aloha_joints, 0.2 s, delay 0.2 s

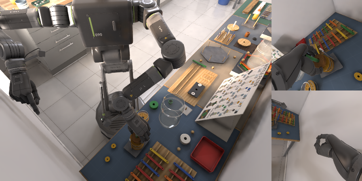R joints 124 80 -121 126 -114 51 -137, 439 -303 311, 17 4 -98, 96 21 17, 0, tips 32 78 95, 29 110 122, 6 40 64, -10 37 59, -22 37 54. L joints 86 17 -111 81 54 -84 120, 550 115 112, 0 0 -100, -71 -71 -1, 48, tips 15 -14 124, 21 -78 125, 4 -76 125, -13 -71 122, -28 -73 109. Torso joints 374. Base. Camera 865 92 893, -61 4 -79, 9 100 -2
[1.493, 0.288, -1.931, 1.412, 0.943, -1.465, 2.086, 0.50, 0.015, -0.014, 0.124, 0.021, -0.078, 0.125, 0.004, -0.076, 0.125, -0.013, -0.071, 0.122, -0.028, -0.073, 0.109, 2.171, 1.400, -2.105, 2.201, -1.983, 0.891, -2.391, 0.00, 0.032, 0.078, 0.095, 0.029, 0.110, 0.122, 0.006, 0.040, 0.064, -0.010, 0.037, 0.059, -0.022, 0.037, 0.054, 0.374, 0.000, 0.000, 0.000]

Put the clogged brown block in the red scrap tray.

[1.568, 0.319, -1.879, 1.474, 0.996, -1.537, 2.047, 0.34, 0.015, -0.026, 0.123, 0.020, -0.071, 0.124, 0.004, -0.072, 0.124, -0.013, -0.071, 0.122, -0.028, -0.073, 0.109, 2.171, 1.400, -2.104, 2.201, -1.982, 0.892, -2.392, 0.00, 0.032, 0.078, 0.094, 0.029, 0.110, 0.121, 0.005, 0.040, 0.065, -0.010, 0.038, 0.059, -0.022, 0.038, 0.055, 0.373, 0.000, 0.000, 0.000]
